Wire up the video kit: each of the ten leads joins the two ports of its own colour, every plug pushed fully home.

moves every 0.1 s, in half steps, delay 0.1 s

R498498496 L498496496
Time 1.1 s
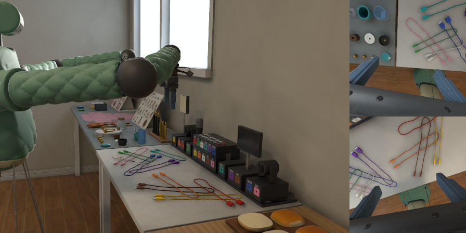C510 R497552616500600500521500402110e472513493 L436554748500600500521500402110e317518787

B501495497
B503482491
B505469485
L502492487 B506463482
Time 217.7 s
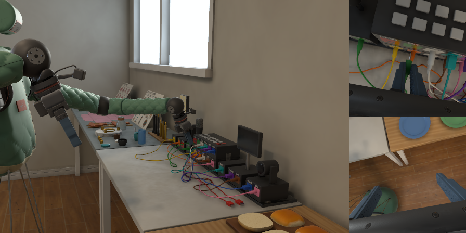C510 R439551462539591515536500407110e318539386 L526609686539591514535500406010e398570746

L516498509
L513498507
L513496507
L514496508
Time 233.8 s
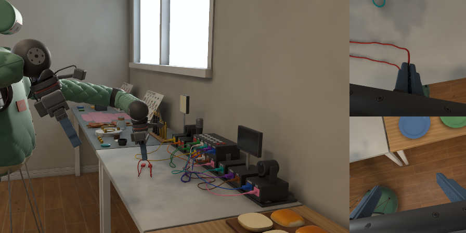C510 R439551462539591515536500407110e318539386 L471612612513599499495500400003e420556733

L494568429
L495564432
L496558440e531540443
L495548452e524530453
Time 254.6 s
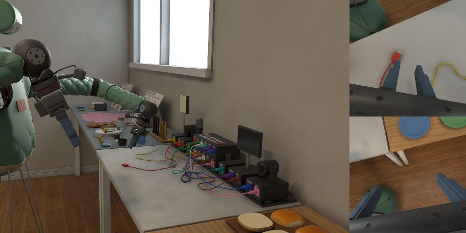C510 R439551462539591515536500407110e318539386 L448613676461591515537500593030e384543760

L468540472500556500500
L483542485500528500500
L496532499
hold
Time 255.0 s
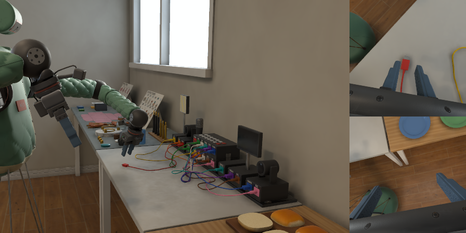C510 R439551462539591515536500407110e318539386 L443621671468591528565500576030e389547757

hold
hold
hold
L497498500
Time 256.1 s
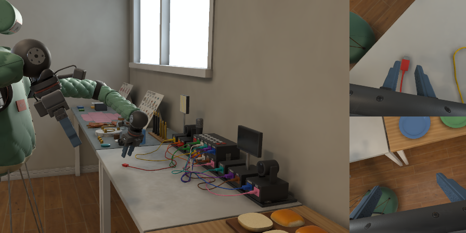C510 R439551462539591515536500407110e318539386 L443622671468591527565500576030e388548757

L496522499e508504496
L496538499500498500500
L496546499
L496542499
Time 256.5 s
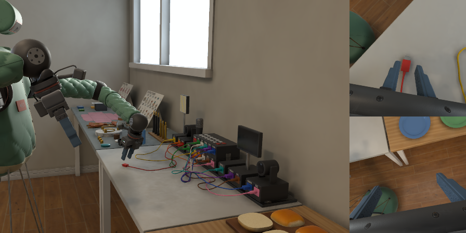C510 R439551462539591515536500407110e318539386 L442627671468591527565500576030e389549757

L497532500
L499520502
hold
hold
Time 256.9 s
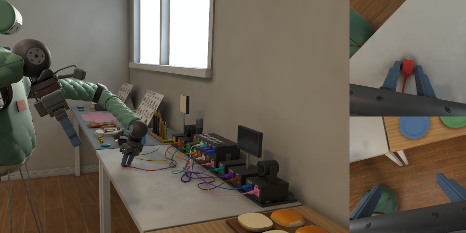C510 R439551462539591515536500407110e318539386 L442635671468591527564500576030e390553756

L497498500500500500470
hold
hold
hold
hold
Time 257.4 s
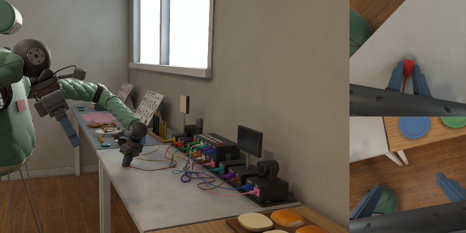C510 R439551462539591515536500407110e318539386 L442635671468591527564500576019e390553756

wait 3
L499480502
L500460503500498500500
L506438505498486499500
L515426506500470500500
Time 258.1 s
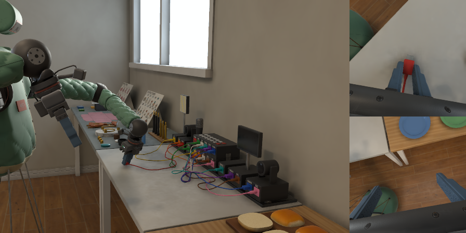C510 R439551462539591515536500407110e318539386 L442632671468591527564500577019e389551756

L527434510500448500500e496478505
L538450513499428502500e493482507
L543466516499420502500e491490506
L545472516500418500500e488496506
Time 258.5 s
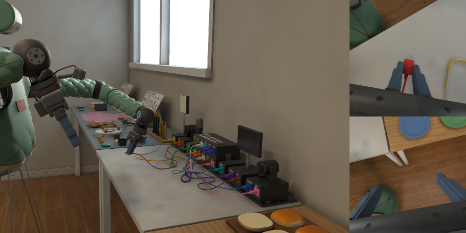C510 R439551462539591515536500407110e318539386 L448618672460591514533500594019e387547758

L544474514500420500500e484496508
L544472514500420500500e480496510
L544472514500418500500e477498511
L544474514501418498500e473494513
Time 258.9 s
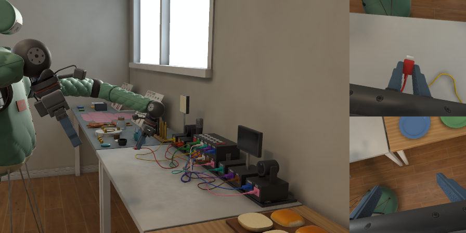C510 R439551462539591515536500407110e318539386 L458613675459590489474500597019e383545760

L544478514501420498500e475496511
L545478516500420500500e475496511
L545480516498420499500e476496510
L545480516498420499500e472494512
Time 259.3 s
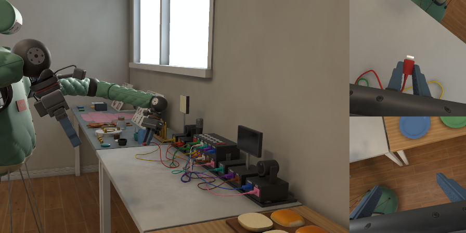C510 R439551462539591515536500407110e318539386 L468608678472590468424500565019e377544763

L545482516500418500500e476494510
L545486516500418500500e480494508
L548486515501418498500e480496508
L545488516501418498500e486492505
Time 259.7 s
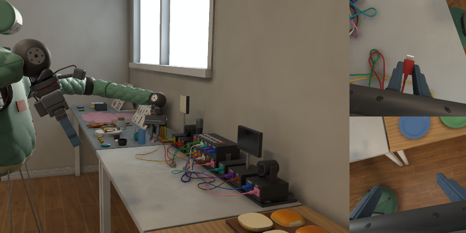C510 R439551462539591515536500407110e318539386 L478605681495590458401500512019e371542765

L545490516500420500500
L547490517500418500500
L545492516500418500500
L545492516501418498500
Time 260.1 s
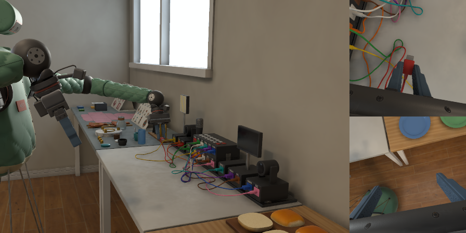C510 R439551462539591515536500407110e318539386 L488603685519591463411500454019e368541767

L545494516500418500500e526494492
L545496516500418500500
L544496517500418500500
L543498516501418498500
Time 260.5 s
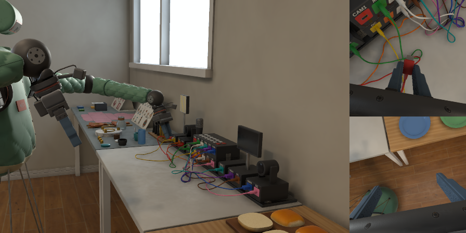C510 R439551462539591515536500407110e318539386 L498602688537591480453500412019e371540765

L546498518501418498500
L546502518500420500500e568504470
L548514520500430500500
L549526521500442500500
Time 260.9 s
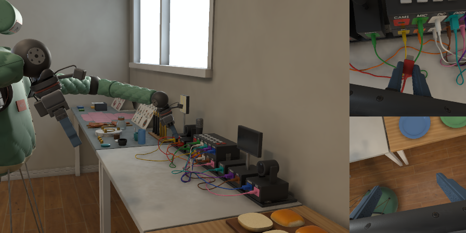C510 R439551462539591515536500407110e318539386 L508603692542591504509500400019e382541761

L542532518500466500500
L529526514
L513512509
hold
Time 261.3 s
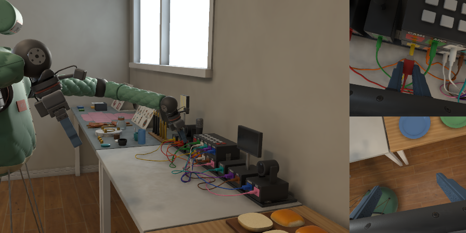C510 R439551462539591515536500407110e318539386 L517609695539591516536501407019e391544756

L499496502
hold
hold
hold
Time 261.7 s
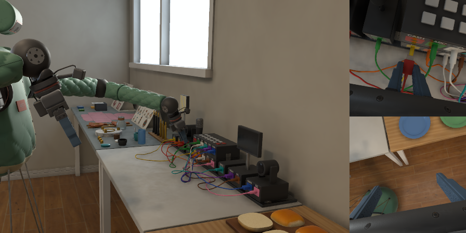C510 R439551462540591515536500407110e318539386 L518609695539591515536501407019e392544756

L513498507
L526496512
L531496512501500498500
L531498512e525496486
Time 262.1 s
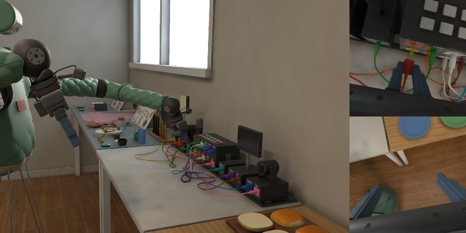C510 R439551462539591515536500407110e318539386 L521609696539591515536501407019e393545755

L523498509e521494488
L517496510e518502488
L516498509
L517498510
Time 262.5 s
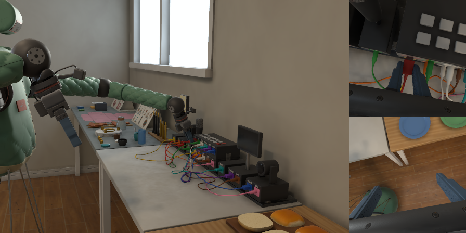C510 R439551462539591515536500407110e318539386 L526609698539591516536501407019e397544753

L516498509
hold
hold
L511498508
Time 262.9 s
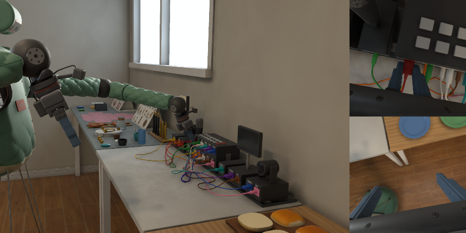C510 R439551462539591515536500407110e318539386 L527609698538591515536501407019e398544752

L514498508
hold
hold
L508498506
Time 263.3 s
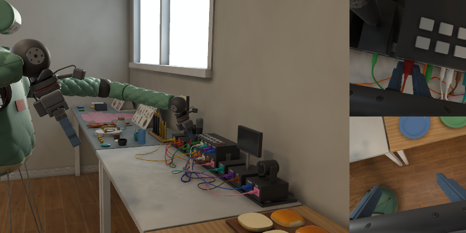C510 R439551462539591515536500407110e319539386 L527609698537592515536501407019e398544752

L502498504
L498498503
L496498502
hold
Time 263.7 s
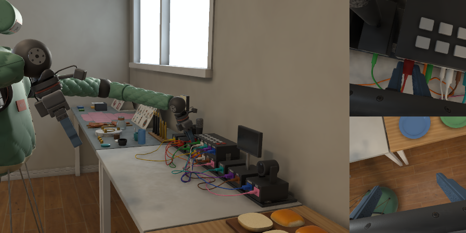C510 R439551462539591515536500407110e318539386 L527609698539591516536501407019e397544752

hold
L497498500500500500511
hold
hold
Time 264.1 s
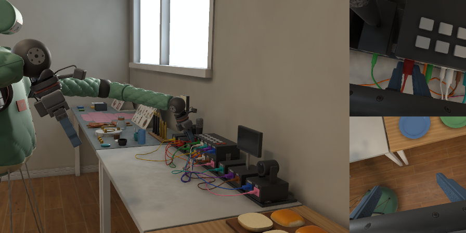C510 R439551462539591515536500407110e318539386 L527609698539591516536501407028e397544753

hold
L493488500
L485474497
L472454487
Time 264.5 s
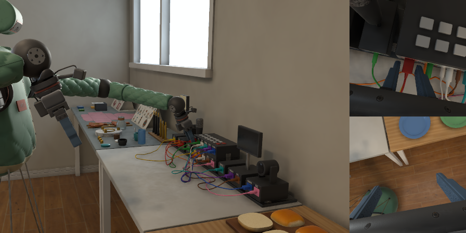C510 R439551462539591515536500407110e318539386 L527608698539591516536501407030e397544753

L458434477500500497500e483474513
L448424460501504496500
L443424442502506494500
L444430430502508494508
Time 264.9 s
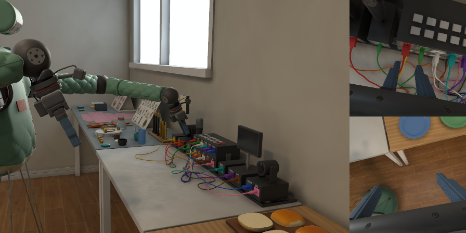C510 R439551462539591515536500407110e318539386 L518594691542590516534501406030e392539756

L443428425502508494500
L443428425502508494529e507472497
L442430423500508493500
L442430426500508493526
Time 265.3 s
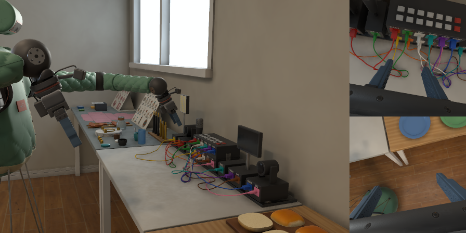C510 R439551462539591515536500407110e318539386 L506580675547587515529501404059e391535757

L448434433502508494500
L453446439501506496530
L456460441499506494500
L466486458501506496500
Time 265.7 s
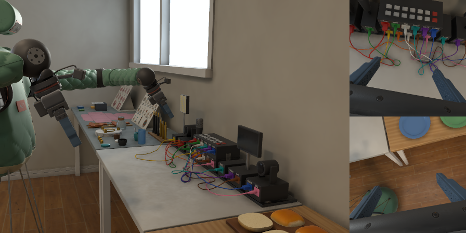C510 R439551462539591515536500407110e318540386 L496568662551585513524500403105e393530756

L481514479e508504496
L494526495e503506500
L497516500
hold
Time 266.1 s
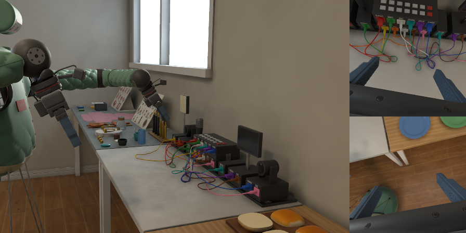C510 R439551462539591515536500407110e318539386 L492570657553584512522500402110e394530755

hold
hold
L498498503
L498498503
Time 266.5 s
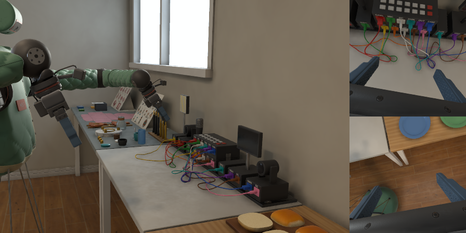C510 R439551462539591515536500407110e318539386 L492570656553584512522500402110e394530755

hold
hold
hold
hold
